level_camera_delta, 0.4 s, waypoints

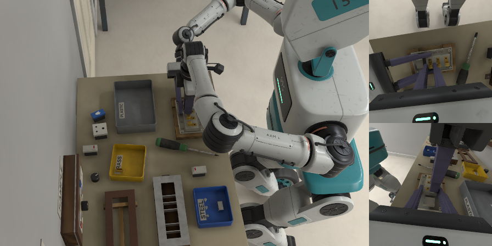R 84 1214 955, 11 51 -85, -99 0 -13, 50. L 76 1188 947, 0 100 0, 13 0 -99, 18. Base. Camera 1243, 4 80 59, 100 -5 0

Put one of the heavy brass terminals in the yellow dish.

R501509502502500500500 L499507499500500499500 B500500500
